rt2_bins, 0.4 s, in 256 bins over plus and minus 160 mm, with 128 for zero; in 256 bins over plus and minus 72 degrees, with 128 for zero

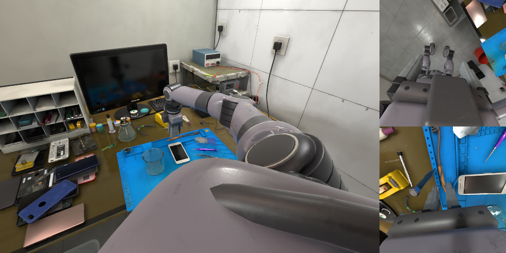R 447 -655 808, 13 -8 -99, -77 62 -15, 20. L 403 -2 1119, 0 0 -100, 0 -100 0, 94. Camera 96 -81 1279, 35 -76 -55, -91 -42 0

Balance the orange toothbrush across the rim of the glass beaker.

0 130 126 121 128 128 128 200 128 128 128 128 128 128 0
